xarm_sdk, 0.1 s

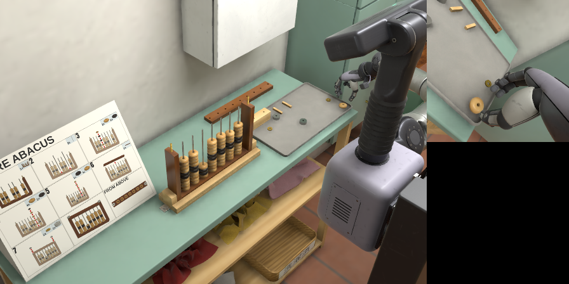R 429 -550 54, 0 0 -100, 100 0 0, 33, tips 12 17 104, 20 62 105, 5 62 106, -8 34 55. Base. Camera -266 753 1086, 54 -52 -66, -69 -72 0
arm.set_servo_cartesian([429.2, -550.2, 54.2, 180.0, -0.1, 90.0])
arm.set_gripper_position(344)
arm.move_thumb(12.2, 16.9, 104.5)
arm.move_index(20.2, 61.7, 105.3)
arm.move_middle(5.0, 62.4, 105.5)
arm.move_ring(-8.0, 33.8, 55.4)
base.move(0.0, 0.0, 0.0)

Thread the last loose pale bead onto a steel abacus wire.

arm.set_servo_cartesian([429.3, -549.9, 46.3, 180.0, -0.1, 90.0])
arm.set_gripper_position(340)
arm.move_thumb(12.3, 16.7, 104.5)
arm.move_index(20.1, 61.1, 105.2)
arm.move_middle(4.9, 61.7, 105.5)
arm.move_ring(-8.0, 33.6, 54.9)
